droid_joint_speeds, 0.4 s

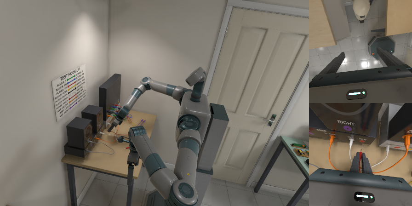R joints 88 33 -122 100 -134 53 90, 700 -195 874, 48 -1 -87, 0 -100 1, 10. L joints 80 90 -67 142 -80 98 -127, 333 422 1115, 0 0 -100, 0 -100 0, 128. Torso joints 802. Base. Camera 209 1126 1918, 8 -88 -46, -98 -16 13

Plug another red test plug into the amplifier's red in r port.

[0.01, -0.04, -0.02, -0.10, 0.06, -0.06, -0.06, 1.00, 0.01, 0.00, 0.01, 0.00, 0.02, 0.02, 0.00, 0.00, -0.007, 0.000, 0.000, 0.000]
